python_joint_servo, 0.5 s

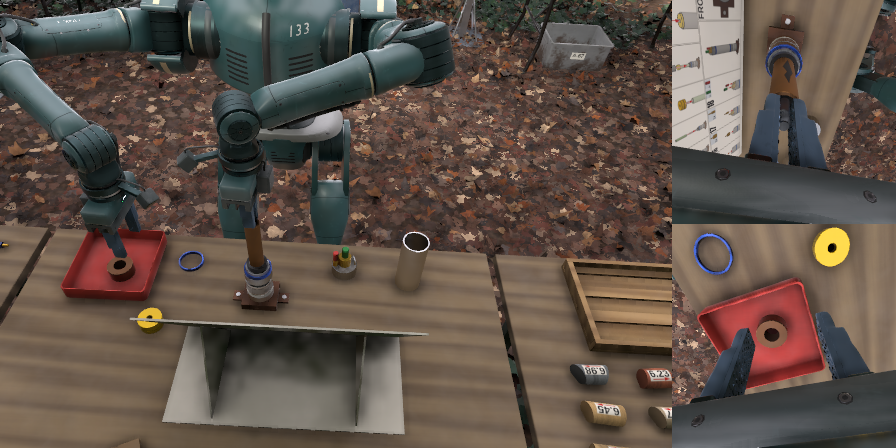R joints 108 50 -114 106 -82 77 -33, 450 -233 927, 0 1 -100, 100 -8 0, 55. L joints 114 12 -109 88 -65 79 155, 451 3 1004, -1 1 -100, -100 9 1, 9. Torso joints 367. Base. Camera 1048 154 1633, -69 0 -73, -4 100 4
right.servo_j([1.877, 0.879, -1.984, 1.850, -1.426, 1.340, -0.576])
right.gripper.move(0.055)
left.servo_j([1.997, 0.201, -1.897, 1.532, -1.133, 1.383, 2.698])
left.gripper.move(0.009)
torso.move(0.367)
base.move(0.000, 0.000, 0.000)

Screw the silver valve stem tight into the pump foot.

right.servo_j([1.875, 0.878, -1.984, 1.850, -1.428, 1.338, -0.575])
left.servo_j([1.924, 0.225, -1.813, 1.538, -1.214, 1.440, 1.943])
left.gripper.move(0.000)
torso.move(0.368)
